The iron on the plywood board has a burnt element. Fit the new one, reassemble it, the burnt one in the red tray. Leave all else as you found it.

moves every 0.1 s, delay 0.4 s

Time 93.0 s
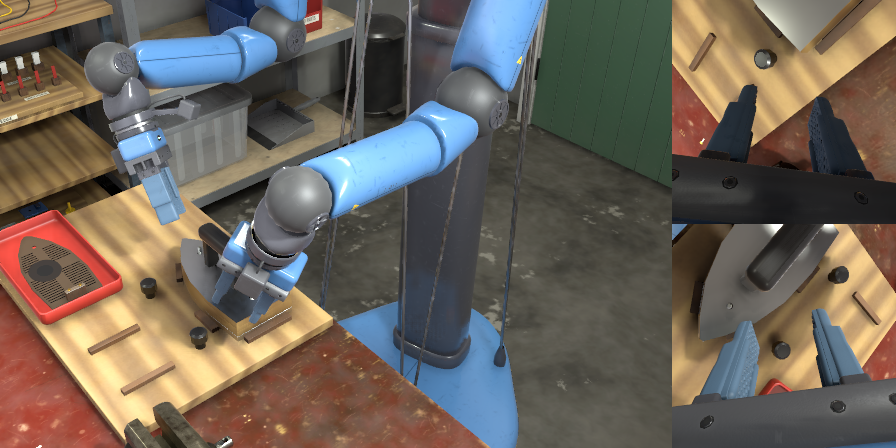C537 R437672494532587463511458410044e476632572 L465677450462590523584544468044e546625493

R490508494501456519500 L488504506484544496500
R494510492503456517500 L489505507486545495496
R496511491505455515500 L489505508488545494500
R498512490505455514496 L489506508490545493500
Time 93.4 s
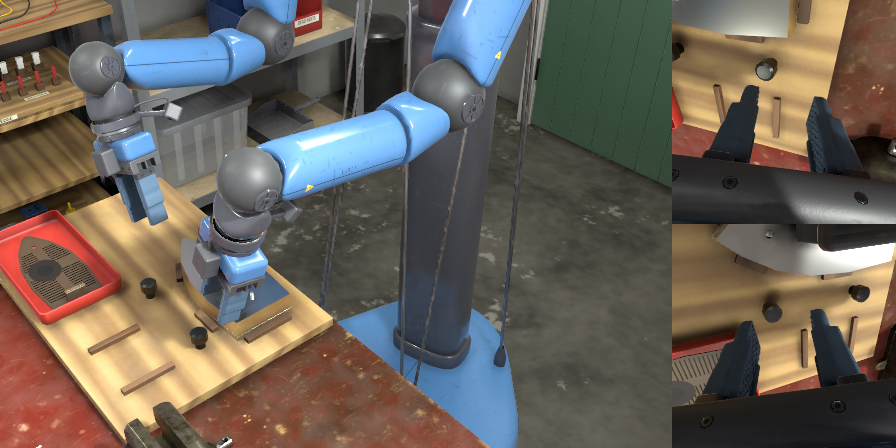C537 R429674495521595475575468442040e471631567 L459678452476596514543524413041e538621492

R498514491505456511500 L491509507492544493500
R499516493506458508500 L493512506494542494500
R499517495504465505500 L496515503496535497500
R500518498501474502500 L498515501499526499500
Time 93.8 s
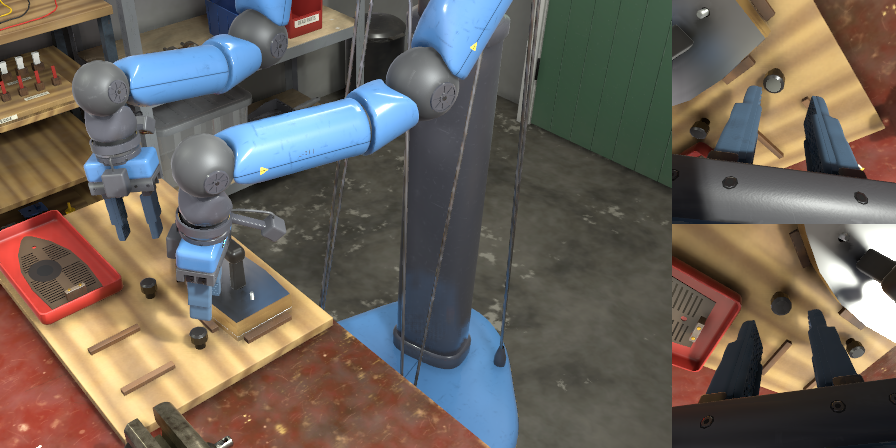C537 R426679491508599491600492503036e469629561 L454680455491599506478504403037e529617492

R500511500500486500500 L500509500500514500500
L500502500
hold
hold
